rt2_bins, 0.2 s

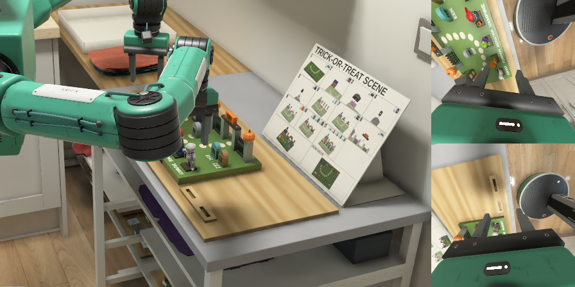R 498 -153 982, 0 0 -100, -97 -26 0, 60. L 425 181 1001, 0 1 -100, -97 25 0, 60. Base. Camera 294 -1576 1709, 16 88 -45, 99 -16 5

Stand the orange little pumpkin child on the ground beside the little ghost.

1 128 128 128 128 128 128 117 128 128 128 128 128 128 116 128 128 128
